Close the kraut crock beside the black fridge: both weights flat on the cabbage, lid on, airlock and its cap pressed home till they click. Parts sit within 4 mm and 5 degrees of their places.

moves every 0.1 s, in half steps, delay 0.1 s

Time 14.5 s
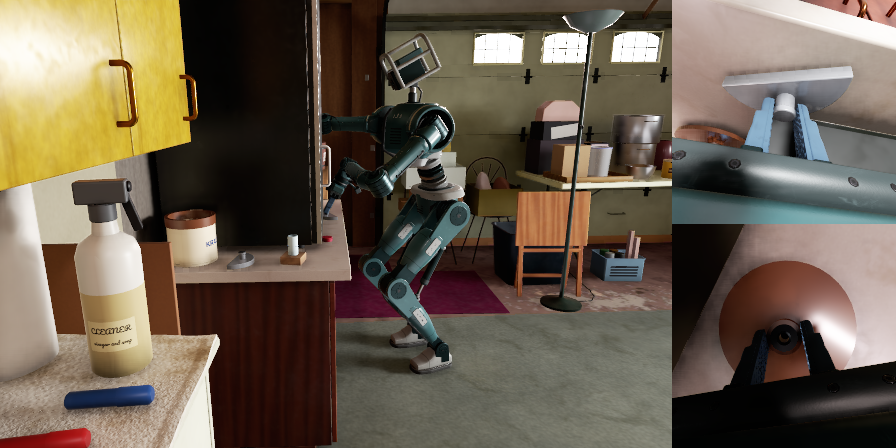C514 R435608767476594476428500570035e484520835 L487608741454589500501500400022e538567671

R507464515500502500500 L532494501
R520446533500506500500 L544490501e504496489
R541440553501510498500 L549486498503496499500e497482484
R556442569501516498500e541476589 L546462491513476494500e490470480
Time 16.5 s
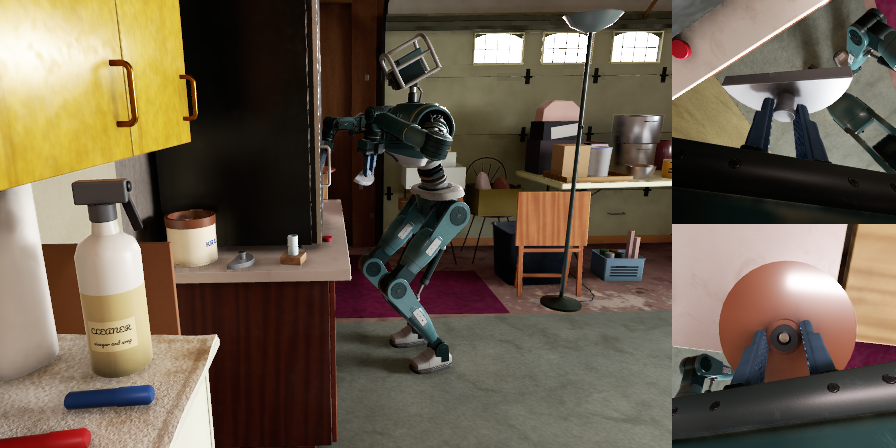C514 R477571819472596490467500594035e533521888 L531561689491599511559496580022e583529628

L548484413514404486500
L548488413513406488500
L549490411513406488500
L550492412513404488500
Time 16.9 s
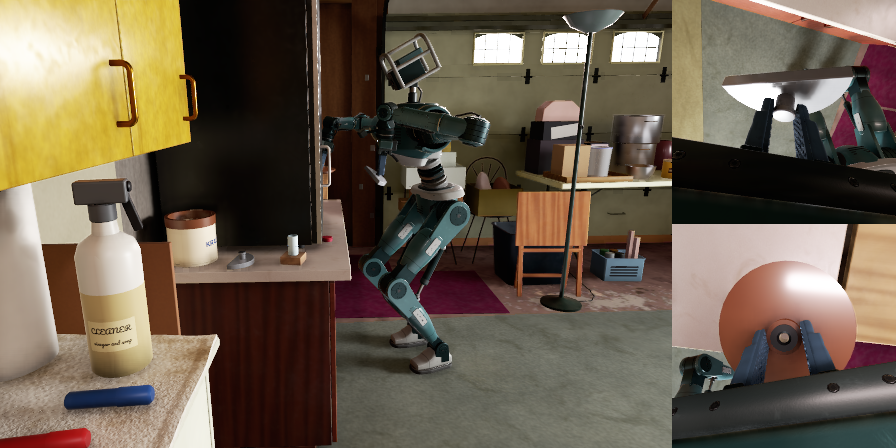C514 R477571819472596490467500594035e533521888 L541558670491598516491483598022e612518630

L552494412513404488500e592454552
L553494411514406490500e579464553
L553496411516406491500e569470552
L556498409519406490500
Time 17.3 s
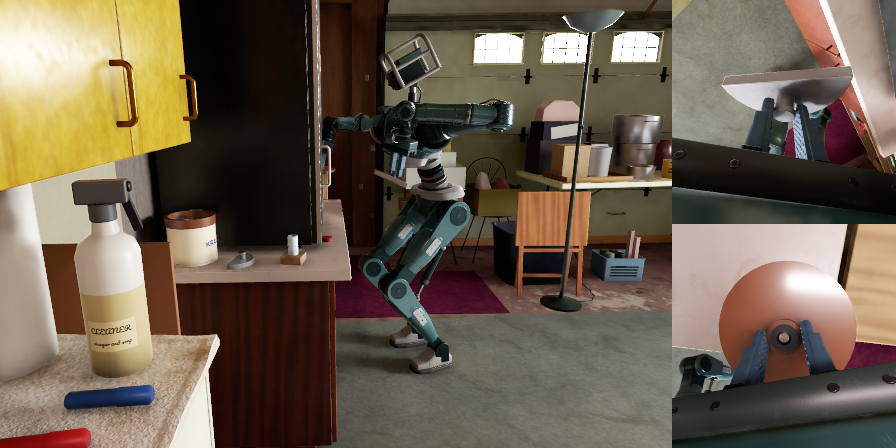C514 R477571819472596490467500594035e533521888 L551557651487597519427478565022e633508641

L556500408520406490500
L558500408522406491500
L561502407524408492500e522482527
L561502405526410492500e513490517
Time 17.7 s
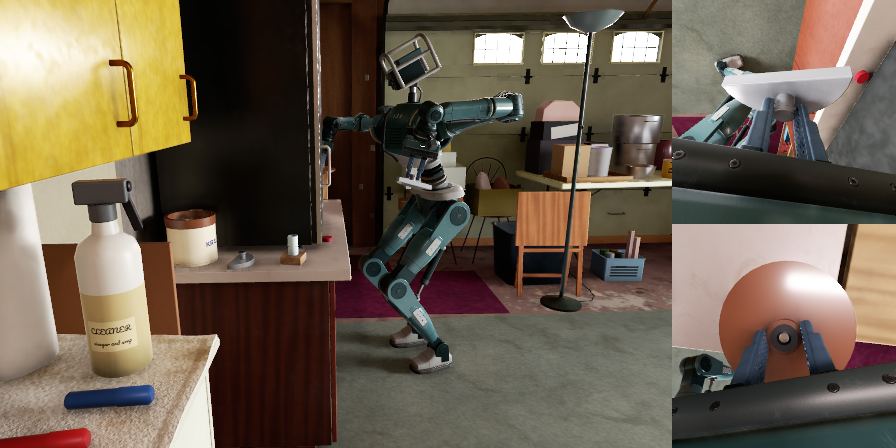C514 R477571819472596490467500594035e533521888 L563557631479595523402479497022e643501650

L561504407527414495500e506492508
L558504415525424494500e498496499
L550504424525436496500
L537502445518454498500
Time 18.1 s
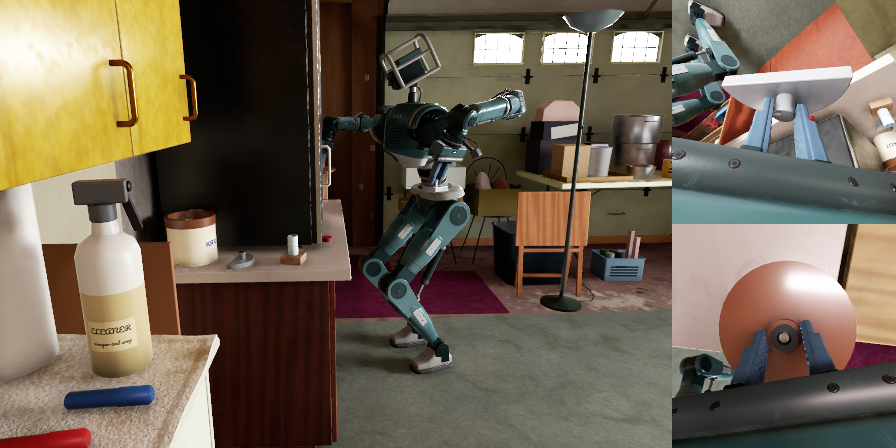C514 R477571819472596490467500594035e533521888 L576558611468591526424491436022e644500652

L525502464511470498500
L512500483507486498500
hold
L500498500
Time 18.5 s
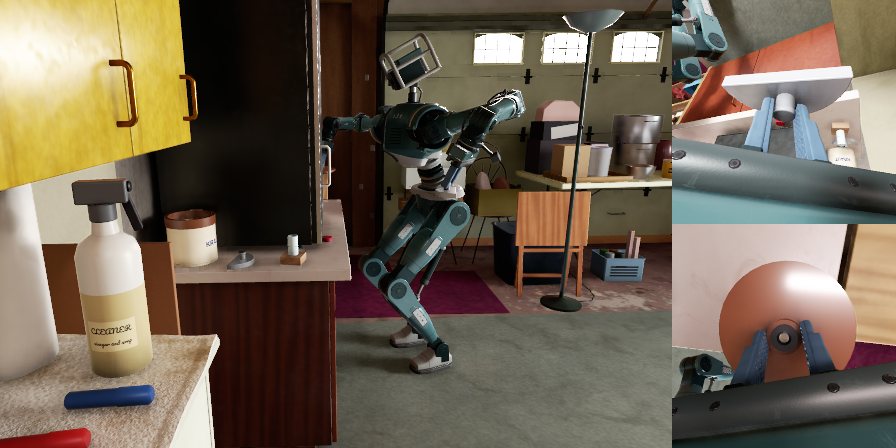C514 R477571819472596490467500594035e533521888 L582559603463589527442500418022e643500651

hold
hold
B500501499
B499503496
B498505493
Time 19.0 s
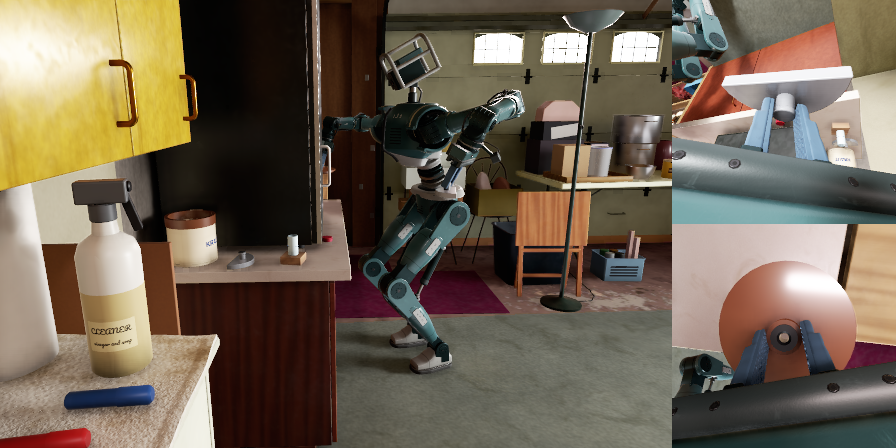C514 R477571819472596490467500594035e533521888 L581559603463589527442501418022e642500650

B496507491
B496510488
B495512485
B494514483
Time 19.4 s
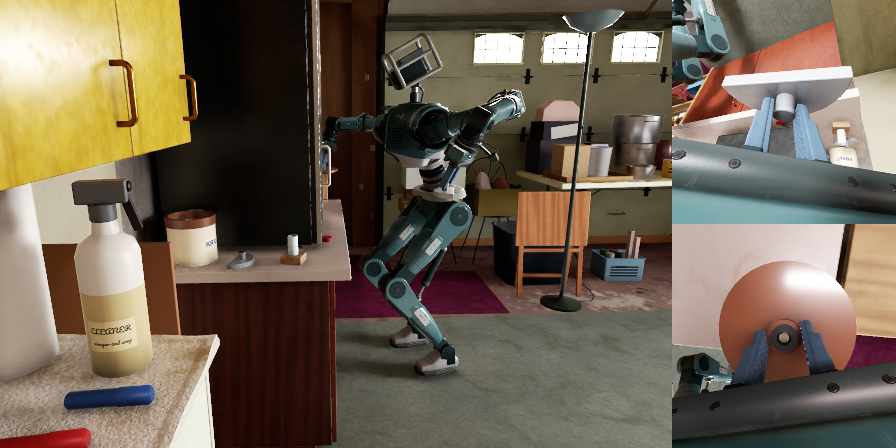C514 R480571820472596491469500595035e538521886 L580559601464589528440500420022e642500646

B493515480
B493517478
B492520475
B491522473
